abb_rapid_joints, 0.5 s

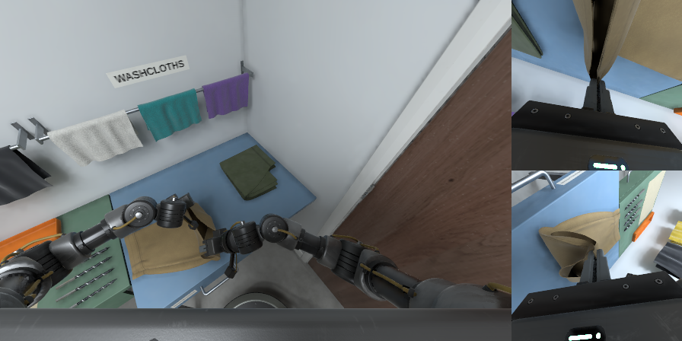R joints 27 5 -67 97 -43 -38 101, 327 180 953, 5 75 -66, -42 61 67, 3. L joints 26 43 -54 112 -38 -81 130, 506 306 954, 60 26 -76, -53 83 -14, 3. Torso joints 930. Base. Head 0 50. Camera 127 1 1621, 64 0 -77, 0 -100 0
T_ROB_R: MoveAbsJ [26.8,4.9,-67.4,96.8,-43.4,-38.0,100.9], vmax, fine, tool0;
T_ROB_R: g_MoveTo 2.9;
T_ROB_L: MoveAbsJ [26.1,42.5,-54.0,112.3,-38.3,-81.2,130.1], vmax, fine, tool0;
T_ROB_L: g_MoveTo 2.9;
Set_torso [929.9];
Set_base [0.0,0.0,0.0];
Set_head [0.0,50.5];

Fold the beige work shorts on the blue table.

T_ROB_R: MoveAbsJ [25.7,7.8,-65.9,99.3,-41.5,-38.8,101.3], vmax, fine, tool0;
T_ROB_R: g_MoveTo 1.7;
T_ROB_L: MoveAbsJ [30.5,38.6,-56.6,108.9,-42.1,-79.9,131.1], vmax, fine, tool0;
T_ROB_L: g_MoveTo 1.8;
Set_base [-3.7,-0.1,3.7];
